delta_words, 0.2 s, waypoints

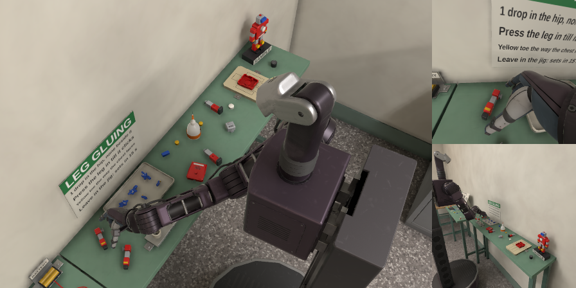R -316 1187 533, -48 83 -28, -50 1 87, 58, tips 13 -9 104, 12 87 104, 5 36 62, -8 34 56, -18 33 50. Base. Camera 1228, 0 81 58, 100 0 0

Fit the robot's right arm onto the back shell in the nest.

R left 11 down 4 near 3 tipaway 0t500500500i500500500m500500500l500500500
